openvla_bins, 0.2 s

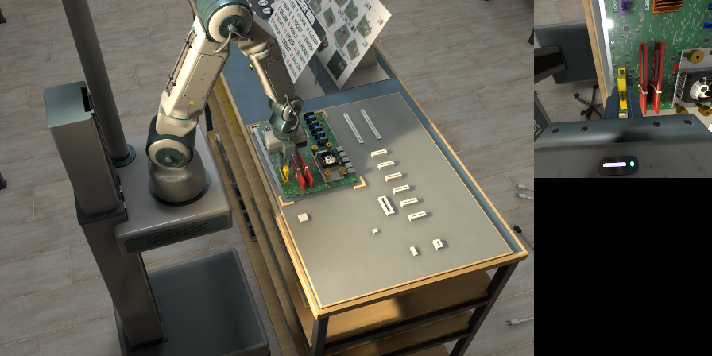R 49 -41 1600, 1 66 75, 95 -23 20, 11. Base. Camera 1257, -1 -66 -75

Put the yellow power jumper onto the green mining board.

127 134 135 128 128 128 0 128 128 128
